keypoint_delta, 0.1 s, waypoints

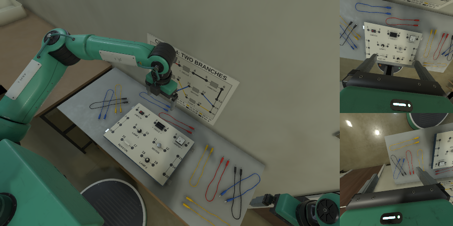R 323 513 -7, 0 100 1, -80 -1 60, 110. L -4 535 401, 0 100 0, 79 0 -61, 110. Base. Camera 898, 5 84 53, 100 -6 0

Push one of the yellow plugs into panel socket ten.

R486530526519498533503498508 L498499500501500500501501500 B501500500
